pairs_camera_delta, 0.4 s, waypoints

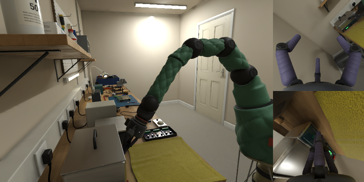R -58 269 622, -49 87 1, 83 46 31, 2. L 519 -119 263, -99 14 -9, -8 9 99, 102. Camera 428, -4 -98 -21

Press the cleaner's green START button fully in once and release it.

R: position x=+12 y=-2 z=+3 rotation rx=+0.0 ry=+0.0 rz=+0.1 grip=-2 | L: position x=+0 y=+0 z=+0
